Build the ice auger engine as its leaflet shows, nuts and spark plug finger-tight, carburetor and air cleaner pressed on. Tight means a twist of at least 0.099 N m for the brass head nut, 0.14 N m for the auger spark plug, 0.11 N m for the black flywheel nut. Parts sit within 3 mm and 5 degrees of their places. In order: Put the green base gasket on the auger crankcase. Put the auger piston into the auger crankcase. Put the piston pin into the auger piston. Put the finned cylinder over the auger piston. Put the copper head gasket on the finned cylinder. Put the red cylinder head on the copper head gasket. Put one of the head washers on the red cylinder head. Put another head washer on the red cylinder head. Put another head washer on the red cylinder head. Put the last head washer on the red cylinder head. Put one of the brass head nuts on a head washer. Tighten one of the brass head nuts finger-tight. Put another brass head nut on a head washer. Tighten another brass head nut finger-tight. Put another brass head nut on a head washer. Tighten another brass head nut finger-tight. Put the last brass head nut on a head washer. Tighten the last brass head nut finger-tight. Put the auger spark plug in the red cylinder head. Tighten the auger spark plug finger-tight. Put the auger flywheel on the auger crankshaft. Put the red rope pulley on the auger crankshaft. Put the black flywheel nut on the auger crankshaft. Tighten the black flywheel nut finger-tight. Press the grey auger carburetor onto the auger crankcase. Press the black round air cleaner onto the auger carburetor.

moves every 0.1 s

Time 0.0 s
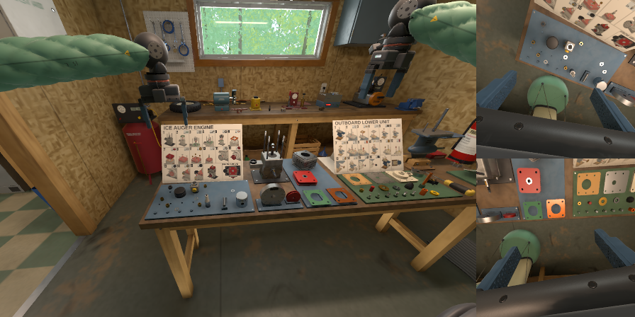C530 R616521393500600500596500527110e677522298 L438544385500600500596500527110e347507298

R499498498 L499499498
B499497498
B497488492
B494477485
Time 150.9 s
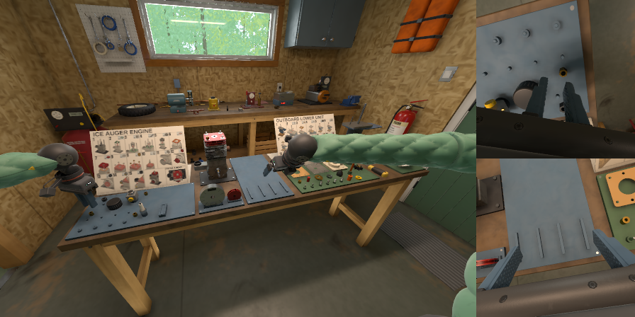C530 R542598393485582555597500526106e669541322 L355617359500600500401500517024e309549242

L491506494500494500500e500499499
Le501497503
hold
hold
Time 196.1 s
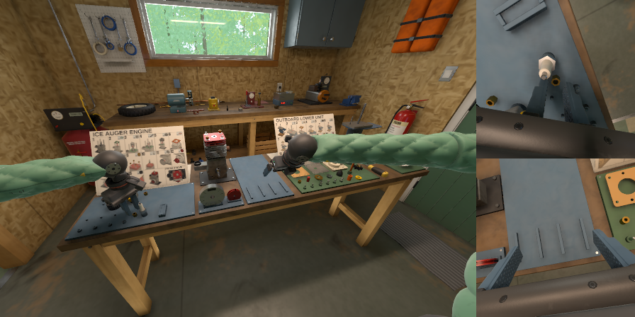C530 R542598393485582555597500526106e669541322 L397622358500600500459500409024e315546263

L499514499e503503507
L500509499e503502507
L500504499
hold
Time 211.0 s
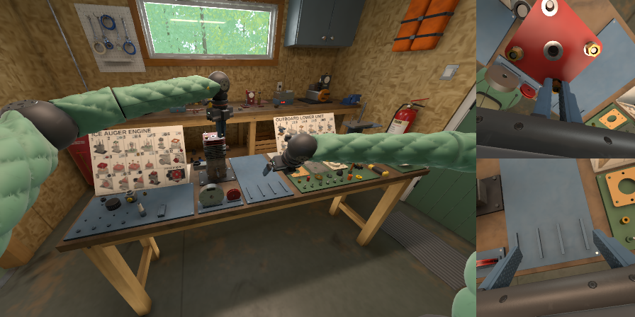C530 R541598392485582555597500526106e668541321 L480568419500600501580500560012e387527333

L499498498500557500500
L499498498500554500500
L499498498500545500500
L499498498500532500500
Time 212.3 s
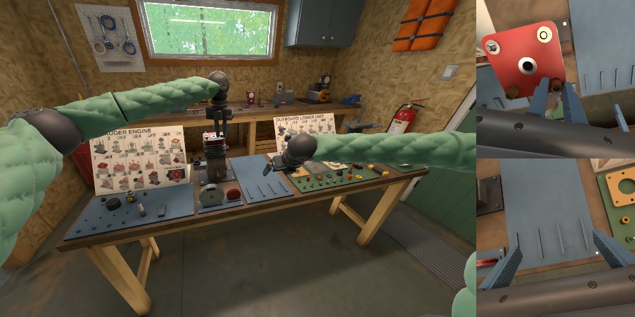C530 R541598392485582555597500526106e668541321 L480568419500600501598500483021e387531335

L500499499500476500500e507499503
L500499499500456500500
L500498499500445500500
L499499498500443500500
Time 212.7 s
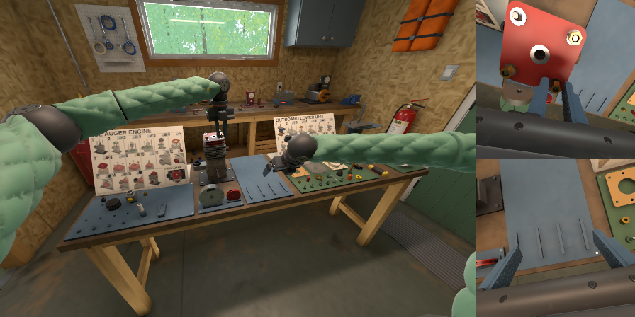C530 R541599392485582555597500526106e668541321 L480568420500600500593500536021e387529334

L499498498500444500500e506495501
L499498499500443500500
L499497499500443500500
L499498498500444500500
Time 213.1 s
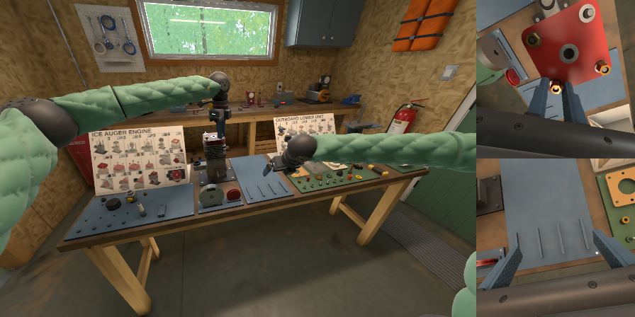C530 R541598392485582555597500526106e668541321 L480568419499600500526500597021e387526334

L499498499500443500500e506493500
L499499499500444500500
L500498498501443500500
L499499498501444500500
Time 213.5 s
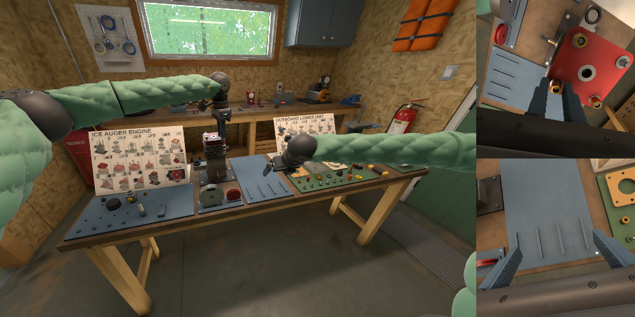C530 R541598392485582555597500526106e668541321 L480568419499600500446500584021e388521333

L499498499500443500500
L499498499500443500500e508493501
L500498499500443500500
L500498498500443500500
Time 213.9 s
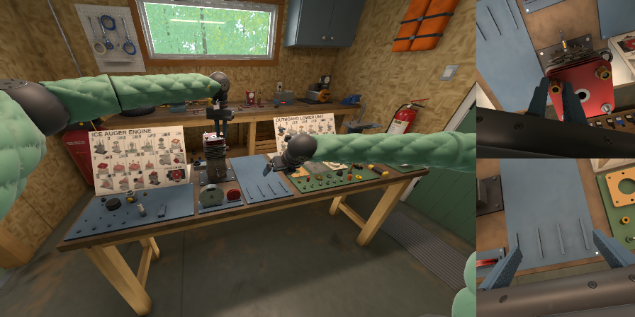C530 R541598392485582555597500526106e668541321 L480568419500600499401500516021e388517331

L499498498500444500500
L499498498500444500500e509490500
L499499499500444500500
L500497499501444500500
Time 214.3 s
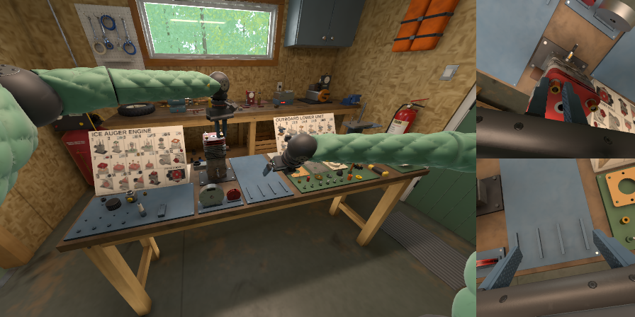C530 R541598392485582555597500526106e668541321 L480568419500600499416500445021e390511330

L499498498500445500500
L499498498500444500500
L499499499500444500500
L500498499500445500500e513488500
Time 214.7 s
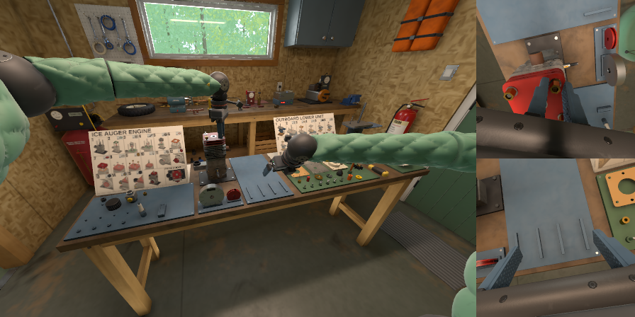C530 R541598392485582555597500526106e668541321 L480568420500600500494500400021e391505328

L500498499500454500500
L500498498500467500500
L499498498500482500500
hold
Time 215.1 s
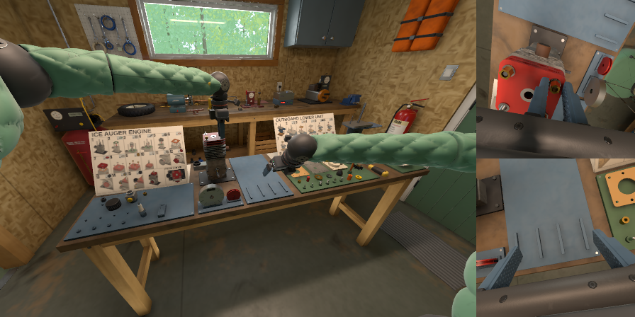C530 R541598392485582555597500526106e667541322 L480568419500600500534500406021e393500327

hold
L499499499500500500485
hold
hold
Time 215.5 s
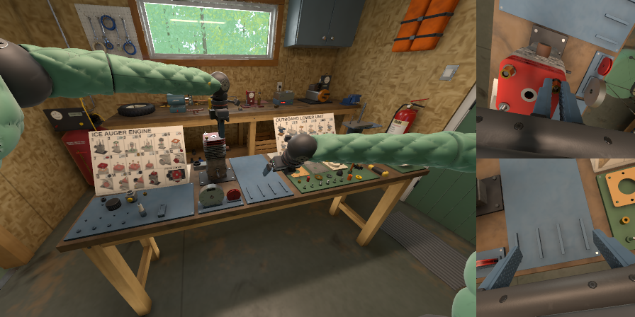C530 R541598392485582555597500526106e668541321 L480568420500600500535500406012e393500327

hold
L499498498500504500500
L499498498500524500500
L499498498500545500500
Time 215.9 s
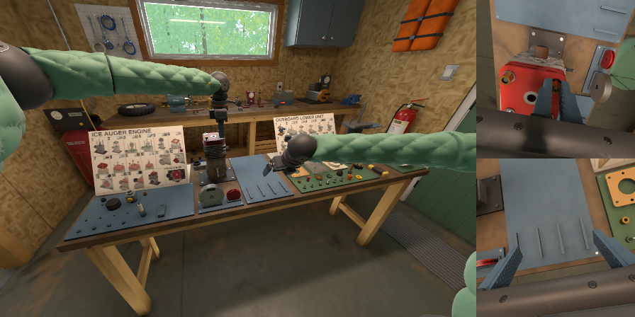C530 R541598392485582555597500526106e668541321 L480568419500600500511500401012e393501327

L499498498500555500500
L499498498500555499500
L499498498500557499500
L499498498500556500500
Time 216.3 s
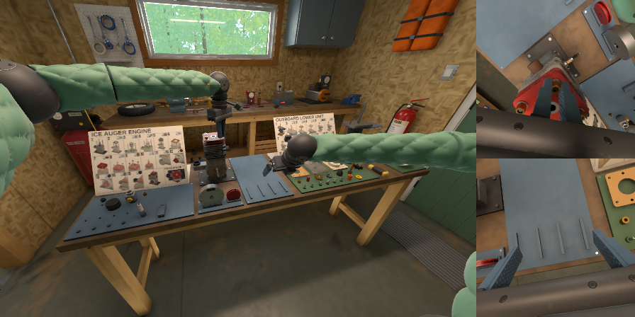C530 R541598392485582555597500526106e668541321 L480568419500600500434500424012e390509329

L499498498500557500500e504517508
L499498498500557500500
L499498498500556500500
L499498498500555499500
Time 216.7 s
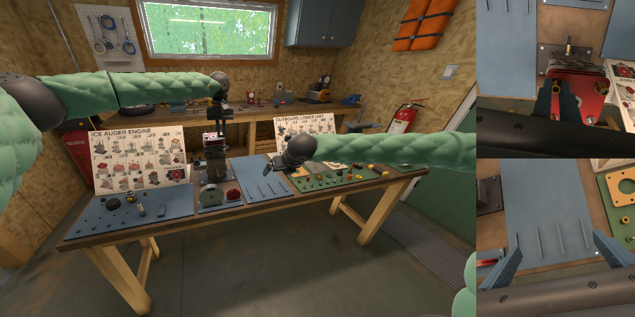C530 R541598392485582555597500526106e668541321 L480568419500600500400500498012e389514330

L499498498500556499500
L499498498500557500500
L499498498500556500500
L499498498500556500500e505514506
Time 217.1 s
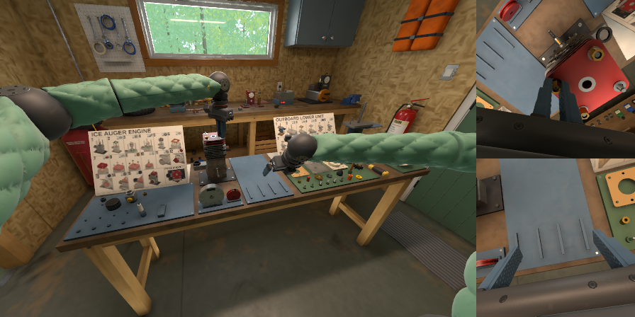C530 R541598392485582555597500526106e668541321 L480568419499600500432500573012e388520332

L499498498500557500500
L499498498500556500500
L499498498500556500500
L499498498500557500500
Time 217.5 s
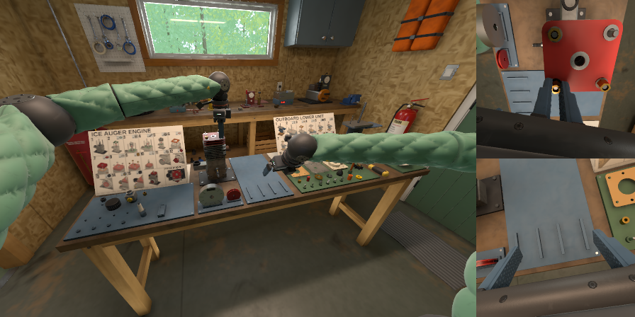C530 R541598392485582555597500526106e668541321 L480568419499600500498500600012e387524333

L499498498499556500500e506511505
L499498498499557500500
L499498498500556500500
L499498498500557500500
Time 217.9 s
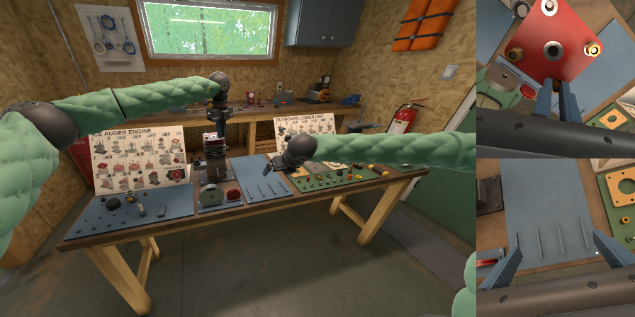C530 R541598392485582555597500526106e668541321 L480568419500600501580500560012e387528334

L499498498500557500500
L499498498500555500500
L499498498500545500500
L499498498500533500500
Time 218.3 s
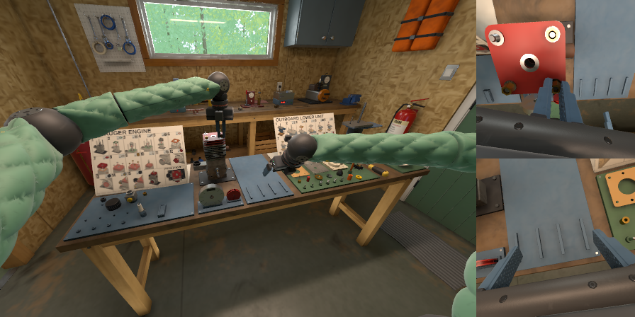C530 R541598392485582555597500526106e668541321 L480568419500600501600500493012e387531334

L499498498500517500500
L499498498500506500500
L499498498500501500500
hold
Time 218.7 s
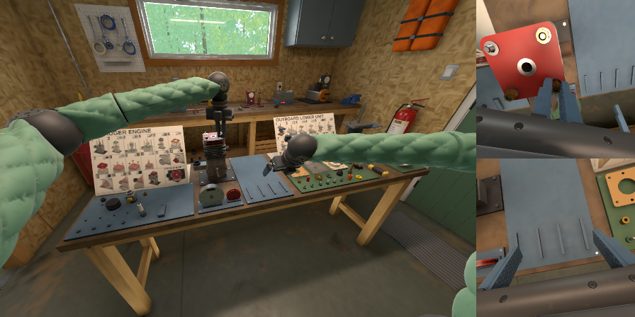C530 R541598392485582555597500526106e668541321 L480568419500600501598500482012e387532334

L499498498500499500510
L499498498500499500509
hold
hold
